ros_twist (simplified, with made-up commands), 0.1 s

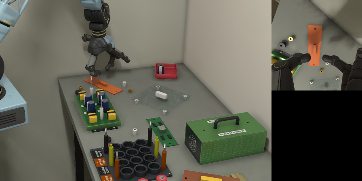R 629 252 66, 10 3 -99, 95 29 10, 33, tips 0 -30 158, 30 125 157, 0 27 160, -30 125 157. Base. Camera -179 -1329 922, 46 75 -47, 86 -52 2

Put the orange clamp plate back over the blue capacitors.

twist: {linear: {x: 0.003, y: 0.001, z: -0.058}, angular: {x: 0.00, y: 0.00, z: 0.00}}
gripper: {position: 0.033}
thumb: {thumb_x: 0.000, thumb_y: 0.000, thumb_z: 0.000}
index: {index_x: 0.000, index_y: 0.000, index_z: 0.000}
middle: {middle_x: 0.000, middle_y: 0.000, middle_z: 0.000}
ring: {ring_x: 0.000, ring_y: 0.000, ring_z: 0.000}
cmd_vel: {linear: {x: 0.000, y: 0.000}, angular: {z: 0.00}}
